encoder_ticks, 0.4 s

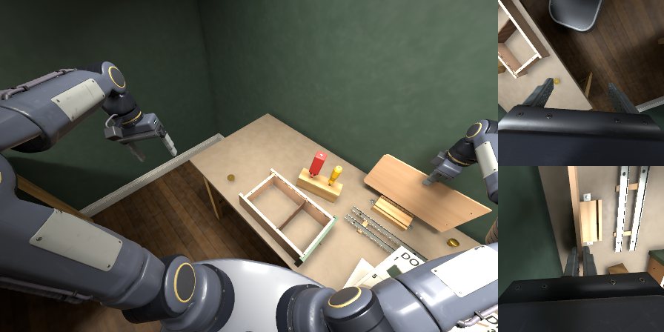R joints 51 54 57 43 -62 91 -69, 531 -565 1026, 0 0 -100, -78 63 -1, 6. L joints 15 4 -1 91 -9 84 -2, 375 352 1169, -3 -19 -98, -23 96 -18, 93. Torso joints 575. Base. Camera 48 12 1583, 62 11 -78, 17 -99 0
2630,2657,2692,2539,1343,3087,1265,6,2222,2088,2039,3083,1943,3009,2028,93,575,0,0,2048

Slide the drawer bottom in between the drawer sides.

2591,2545,2709,2592,1411,3127,1426,0,2288,2126,1984,2967,2108,3122,2105,36,575,0,0,2048
